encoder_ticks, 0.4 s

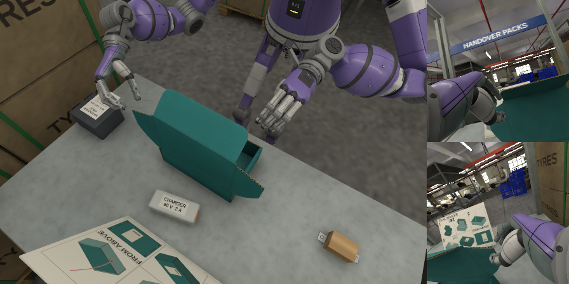R joints 50 23 3 91 56 -67 33, 618 -201 235, 20 79 -57, 97 -25 0, 28, tips 15 25 125, 21 68 125, 4 69 125, -12 69 121. L joints 51 51 -52 137 -21 -67 90, 509 120 280, 71 -26 -66, -70 -20 -68, 28, tips 15 -25 124, 21 -68 126, 4 -69 126, -12 -69 121. Torso joints 468. Base. Camera 836 194 702, -43 -27 -86, -55 83 2
2612,2306,2082,3080,2685,1289,2428,28,15,25,125,21,68,125,4,69,125,-12,69,121,2630,2624,1455,3603,1813,1284,3077,28,15,-25,124,21,-68,126,4,-69,126,-12,-69,121,468,0,0,2048

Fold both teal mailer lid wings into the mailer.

2609,2304,2082,3079,2682,1292,2429,27,15,25,125,21,68,125,4,69,125,-12,69,121,2622,2829,1564,3544,2110,1526,3206,28,15,-25,124,21,-68,126,4,-69,126,-13,-69,121,469,0,0,2048
